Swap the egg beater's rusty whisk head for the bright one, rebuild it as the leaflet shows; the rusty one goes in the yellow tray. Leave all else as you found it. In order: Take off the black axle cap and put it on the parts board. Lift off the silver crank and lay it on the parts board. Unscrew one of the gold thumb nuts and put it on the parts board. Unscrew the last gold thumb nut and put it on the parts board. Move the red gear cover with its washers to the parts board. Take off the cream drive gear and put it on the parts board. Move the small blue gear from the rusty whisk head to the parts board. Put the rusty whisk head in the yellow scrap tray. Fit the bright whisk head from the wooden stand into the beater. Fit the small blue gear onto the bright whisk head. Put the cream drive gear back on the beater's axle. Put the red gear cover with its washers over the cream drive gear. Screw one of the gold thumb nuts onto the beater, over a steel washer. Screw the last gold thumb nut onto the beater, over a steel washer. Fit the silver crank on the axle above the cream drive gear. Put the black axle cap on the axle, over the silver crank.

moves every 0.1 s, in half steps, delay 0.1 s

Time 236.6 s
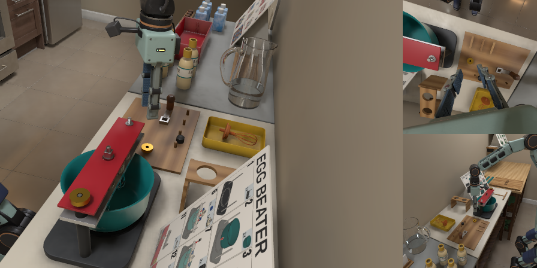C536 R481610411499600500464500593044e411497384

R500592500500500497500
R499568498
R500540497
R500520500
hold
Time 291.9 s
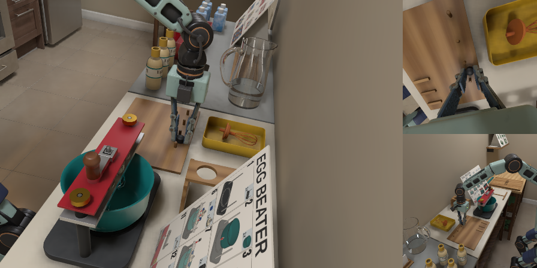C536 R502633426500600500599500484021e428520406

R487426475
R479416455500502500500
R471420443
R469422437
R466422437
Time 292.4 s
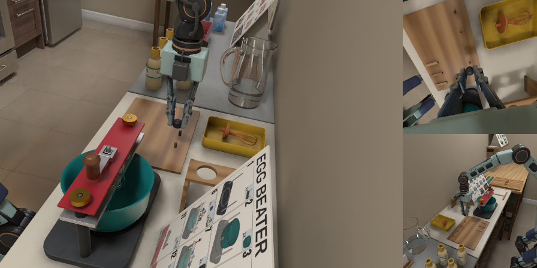C536 R497612415501600500599499483021e416503398

R466424437
R465426433
R463432427
R462442423
R458452418
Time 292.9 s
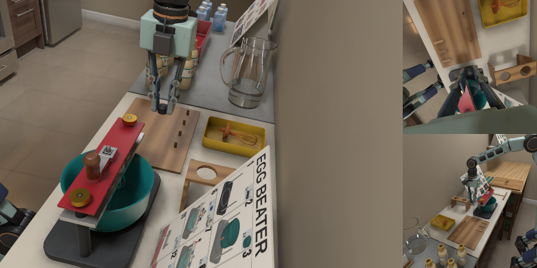C536 R487592397501600500599499483021e403491390

R455460415
R454464411
R455468408
R454472411
R457478416
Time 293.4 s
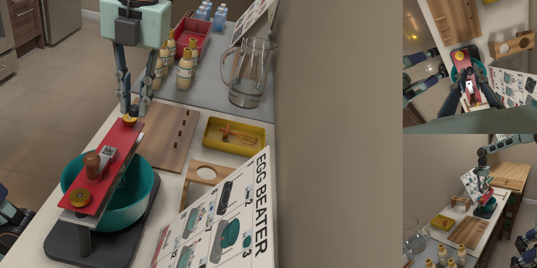C536 R476582373501600500599499483021e391484382

R463498430
R475522451
R488534473
R497532490
R499518498
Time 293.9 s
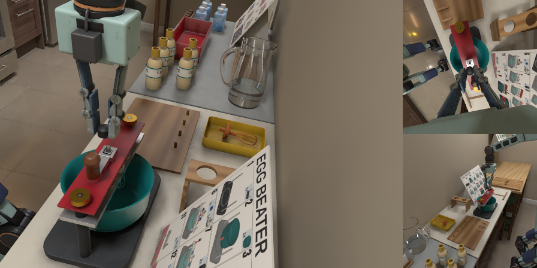C536 R468584359500600500599500483021e388483379

R500506500500500500500
hold
hold
R502504506
R505510512
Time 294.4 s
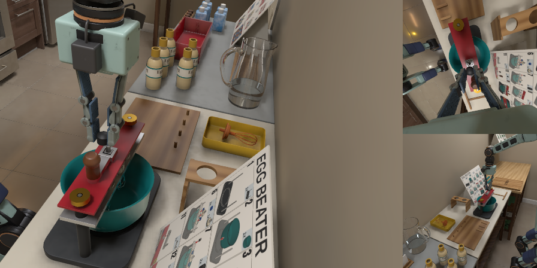C536 R468587359500600500599500483021e389484379

R507514515
R506512513
R504512507
R503512503
R501516502
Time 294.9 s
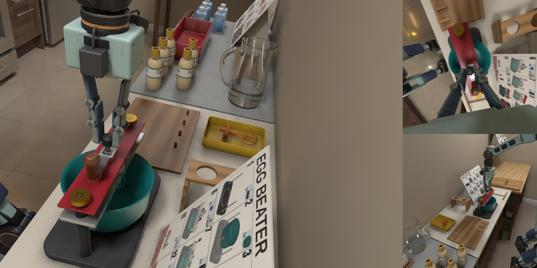C536 R470590362500600500599500483021e391484380

R500518500
R499520498
R500520500
R500512500
R501512502
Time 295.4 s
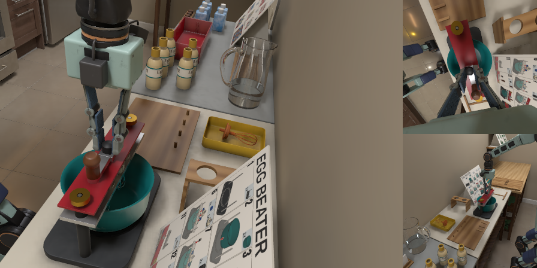C536 R470593362500600500599500483021e392485380

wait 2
R501508502
R501504502
R501498502
R501496502
R501494502
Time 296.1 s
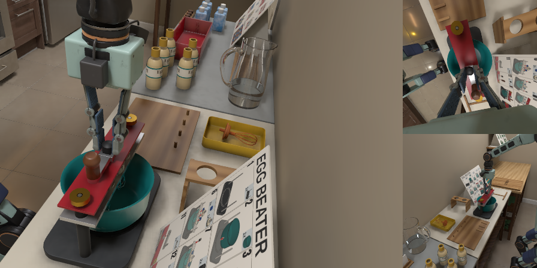C536 R470593362500600500599500483021e392485380

hold
hold
R501494502500500500516
hold
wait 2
R499502498
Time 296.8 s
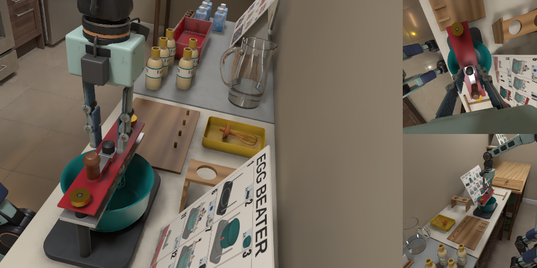C536 R470593362500600500599500483037e392485380

hold
R500494500
R500484500
R500464500
R499440498
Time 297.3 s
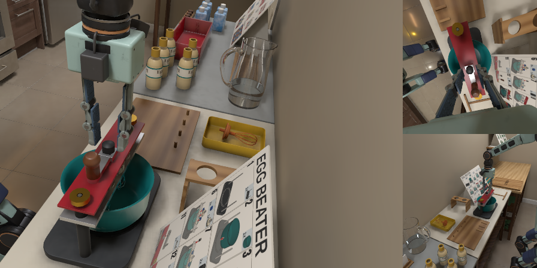C536 R470590362500600500599500483037e392485380

R490424500500500500540
R477420504500500500540
R454432507500500500540
R431452511501500502540
R416470512501500502537
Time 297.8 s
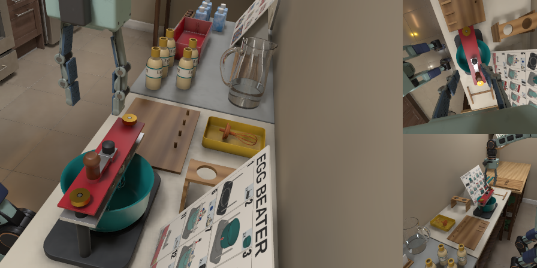C536 R463572363501600500599499483070e381481381

R418482514
R434488511
R455492506
R476496502
hold
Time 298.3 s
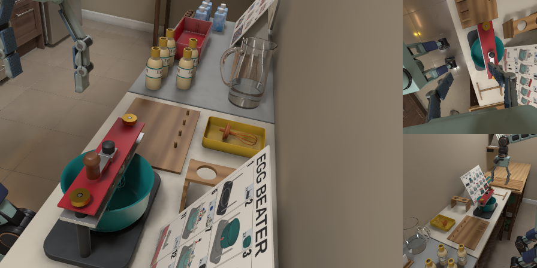C536 R445567365501600500599499483100e360477381

hold
hold
hold
hold
hold
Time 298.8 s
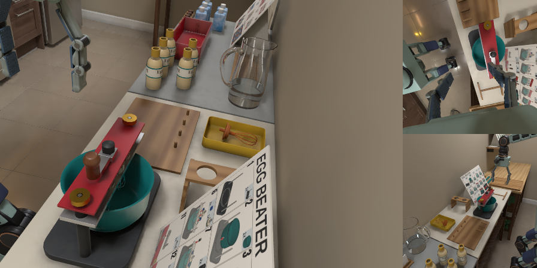C536 R445567365500600500599500483100e361477381

hold
hold
hold
hold
hold
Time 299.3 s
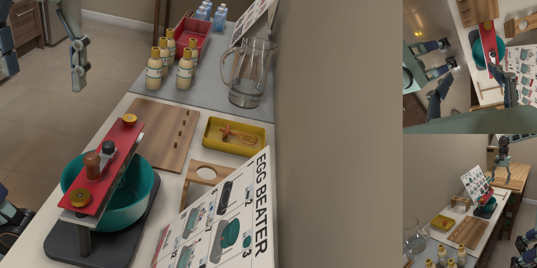C536 R445567365500600500599500483100e361477381

done
